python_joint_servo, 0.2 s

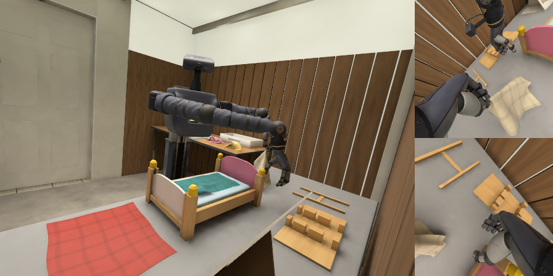R joints 84 -21 -91 32 80 -75 33, 578 168 116, -38 -16 -91, 85 34 -41, 56, tips 15 11 124, 21 82 125, 4 82 125, -12 83 122, -27 85 109. L joints 98 94 -96 140 63 -66 50, 400 326 201, 0 0 -100, -100 4 0, 0, tips 17 -41 124, 22 -54 126, 5 -49 125, -12 -47 122, -27 -50 110. Torso joints 669. Base. Camera 1087 -548 390, -83 54 -16, 53 84 13
right.servo_j([1.474, -0.370, -1.592, 0.559, 1.391, -1.316, 0.569])
right.gripper.move(0.056)
right.move_thumb(0.015, 0.011, 0.124)
right.move_index(0.021, 0.082, 0.125)
right.move_middle(0.004, 0.082, 0.125)
right.move_ring(-0.012, 0.083, 0.122)
right.move_little(-0.027, 0.085, 0.109)
left.servo_j([1.711, 1.637, -1.676, 2.451, 1.105, -1.153, 0.876])
left.gripper.move(0.000)
left.move_thumb(0.017, -0.041, 0.124)
left.move_index(0.022, -0.054, 0.126)
left.move_middle(0.005, -0.049, 0.125)
left.move_ring(-0.012, -0.047, 0.122)
left.move_little(-0.027, -0.050, 0.110)
torso.move(0.669)
base.move(0.000, 0.000, 0.000)

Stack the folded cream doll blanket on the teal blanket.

right.servo_j([1.465, -0.342, -1.578, 0.611, 1.397, -1.302, 0.567])
right.move_thumb(0.014, 0.011, 0.124)
right.move_middle(0.004, 0.083, 0.125)
left.move_thumb(0.017, -0.056, 0.117)
left.move_index(0.020, -0.042, 0.121)
left.move_middle(0.005, -0.045, 0.123)
left.move_little(-0.027, -0.049, 0.110)
